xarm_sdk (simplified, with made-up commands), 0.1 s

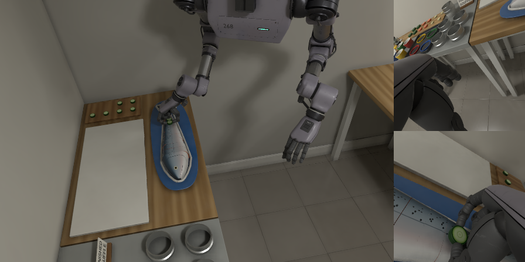R 116 -351 46, 8 5 -99, 34 -94 -2, 13, tips 15 26 108, 22 63 109, 5 44 68, -12 41 61, -27 39 55. L 219 235 149, 0 0 -100, -90 44 0, 96, tips 15 12 123, 26 -105 124, 5 -106 125, -16 -106 122, -40 -102 103. Base. Camera 1091 242 1027, -67 -31 -68, -35 93 -8
right.set_servo_cartesian([116.1, -350.9, 45.8, -178.7, -5.6, 20.1])
right.set_gripper_position(111)
right.move_thumb(15.1, 25.9, 108.2)
right.move_index(22.4, 63.2, 109.3)
right.move_middle(5.0, 43.6, 68.1)
right.move_ring(-11.5, 41.2, 60.7)
right.move_little(-27.3, 38.6, 55.1)
left.set_servo_cartesian([219.3, 235.1, 149.4, -180.0, 0.0, -115.8])
left.set_gripper_position(850)
left.move_thumb(15.0, 12.0, 123.1)
left.move_index(25.9, -105.4, 124.4)
left.move_middle(5.0, -106.2, 125.3)
left.move_ring(-16.1, -106.3, 121.7)
left.move_little(-39.7, -102.0, 103.2)
base.move(0.0, 0.0, 0.0)

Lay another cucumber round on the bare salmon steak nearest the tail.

right.set_servo_cartesian([116.3, -350.9, 44.2, -178.7, -5.6, 20.0])
right.set_gripper_position(104)
right.move_middle(5.0, 43.6, 68.3)
right.move_ring(-11.4, 40.7, 61.4)
right.move_little(-27.1, 38.7, 55.1)
left.set_servo_cartesian([219.5, 235.2, 149.3, -180.0, 0.0, -115.8])
base.move(0.0, 0.1, 0.0)
